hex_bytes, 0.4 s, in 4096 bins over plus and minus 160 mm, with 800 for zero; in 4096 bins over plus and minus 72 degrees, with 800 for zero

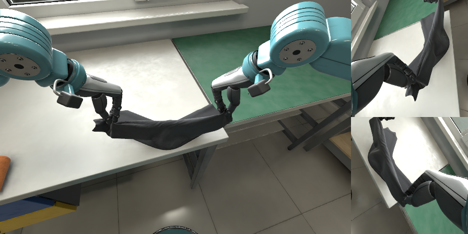R 137 313 265, 15 97 -19, -61 24 75, 0, tips 14 34 125, 18 50 125, 5 48 126. L -174 313 240, -12 97 -20, -50 -24 -83, 0, tips 14 -40 125, 21 -52 126, 4 -51 125. Base. Head 0 52. Camera 1192, 0 79 62, 100 0 0

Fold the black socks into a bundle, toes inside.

7059F49536CB8017FFFFF80080080080080080080080080070361E95192C8047FEFFF800800800800800800800800800800800800800800
